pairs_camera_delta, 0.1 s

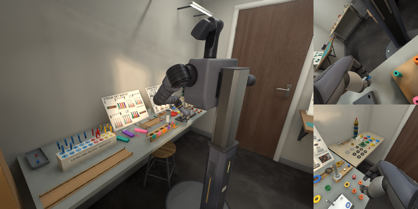R 457 -113 1531, -40 80 46, 41 -29 86, 5, tips 15 32 125, 15 61 125, 7 43 74, -10 40 66, -21 39 59. L 263 155 1335, 10 89 44, -77 -21 60, 0, tips 15 -37 124, 16 -58 125, 7 -44 72, -10 -41 64, -22 -39 58. Base. Camera 603, 1 -95 -32

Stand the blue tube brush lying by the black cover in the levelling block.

R: position x=+0 y=+0 z=+0 grip=+1 thumb thumb_x=+0 thumb_y=+0 thumb_z=+0 index index_x=+0 index_y=+0 index_z=+0 middle middle_x=+0 middle_y=+0 middle_z=+0 ring ring_x=+0 ring_y=+0 ring_z=+0 little little_x=+0 little_y=+0 little_z=+0 | L: position x=+0 y=-15 z=-5 rotation rx=-0.1 ry=+0.0 rz=+0.0 thumb thumb_x=+0 thumb_y=-2 thumb_z=-1 index index_x=+0 index_y=+1 index_z=+0 middle middle_x=+0 middle_y=+0 middle_z=+0 ring ring_x=+0 ring_y=+0 ring_z=+0 little little_x=+1 little_y=+0 little_z=+1 | base forward=+0 left=+0 turn_left=+0.0
